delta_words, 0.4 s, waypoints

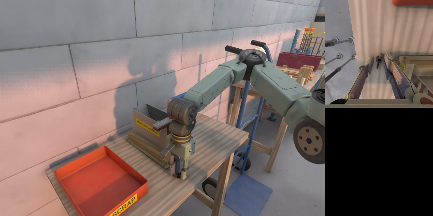R 58 501 489, 0 100 0, -70 0 71, 28. Base. Camera 527, 0 45 89, 100 0 0

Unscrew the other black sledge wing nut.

R right 18 up 82 away 18 cw 27 open 3 B500500500
